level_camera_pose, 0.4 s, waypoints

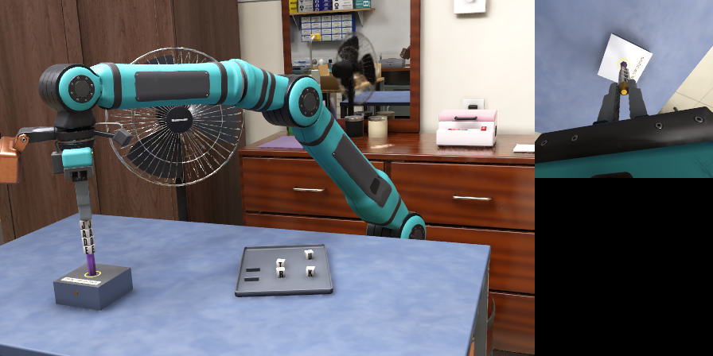R -346 303 1112, 1 100 0, 25 0 -97, 14. Base. Camera 470, -1 22 97, 100 5 0
R413576528501600500525500403014 B500500500

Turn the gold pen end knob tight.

R413576528500600500429500430010
